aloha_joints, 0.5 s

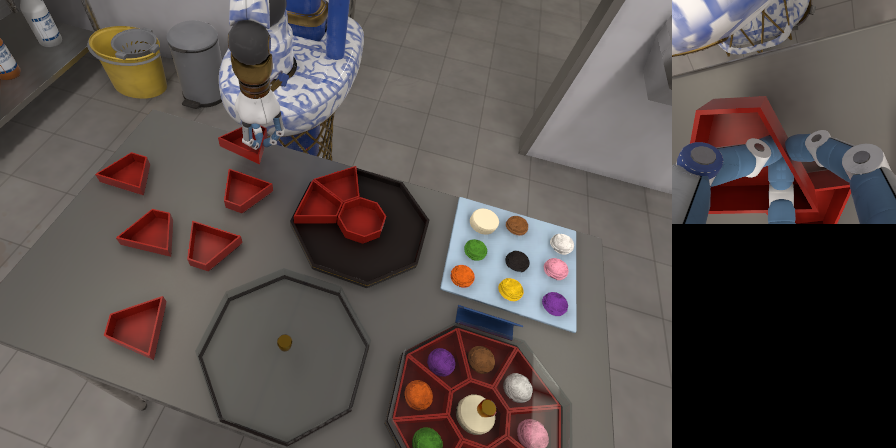R joints -39 8 -20 141 5 35 -31, 314 96 69, -4 -1 -100, 69 72 -3, 0, tips 0 -8 143, 8 5 144, -6 1 142. Torso joints 534. Base. Camera 929 418 757, -55 -11 -83, -30 95 7
[-0.686, 0.131, -0.344, 2.453, 0.086, 0.605, -0.534, 0.00, 0.000, -0.008, 0.143, 0.008, 0.005, 0.144, -0.006, 0.001, 0.142, 0.534, 0.000, 0.000, 0.000]

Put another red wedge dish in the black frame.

[-0.824, 0.303, -0.387, 2.143, 0.188, 0.770, -0.261, 0.05, 0.000, 0.007, 0.135, -0.013, -0.008, 0.129, 0.012, -0.008, 0.129, 0.534, 0.000, 0.000, 0.000]
